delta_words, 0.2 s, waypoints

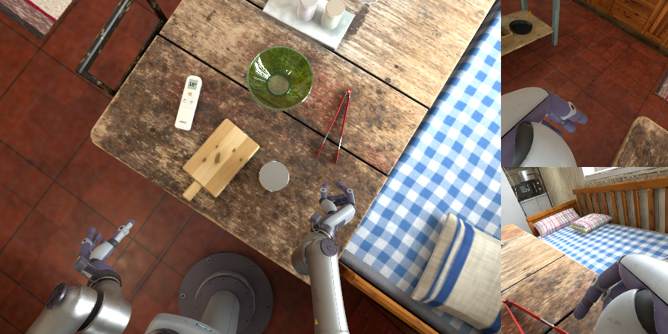R 236 937 22, -8 65 75, 100 4 7, 6, tips 17 30 136, 24 69 136, 6 35 96, -11 30 86. L -360 774 -88, 12 70 70, 88 -41 25, 106, tips 17 12 136, 28 -115 137, 6 -116 138, -18 -116 134. Camera 1847, -1 100 9, 100 1 0

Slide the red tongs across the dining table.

R right 20 down 31 away 35 tipaway 1 open 16t499491502i501512502m500501503r500501503 L right 0 tipaway 0
